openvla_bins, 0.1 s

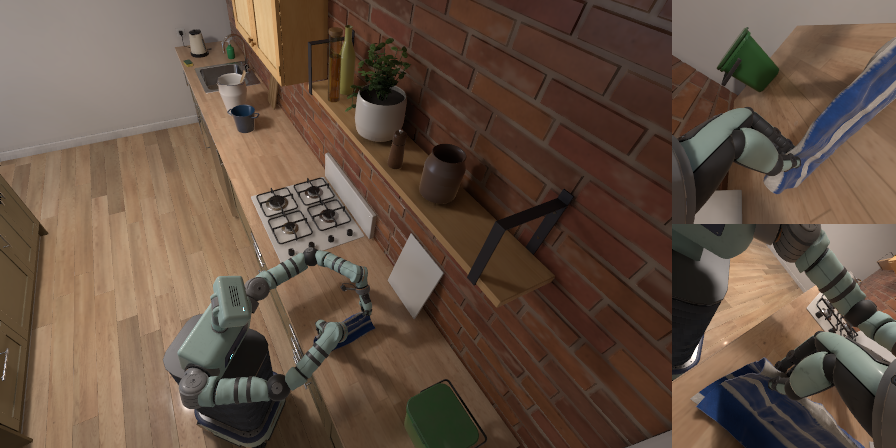R -65 479 1587, -4 68 73, -49 -65 58, 0, tips 13 30 104, 19 39 105, 3 37 105. L 131 409 1662, -3 69 72, -49 -64 59, 0, tips 12 -28 105, 18 -39 104, 4 -38 105. Camera 1590, 3 -68 -73

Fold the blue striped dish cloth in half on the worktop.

123 127 138 128 128 128 0 128 128 128 128 128 128 128 128 128 123 127 139 128 128 128 1 128 128 128 128 128 128 128 128 128
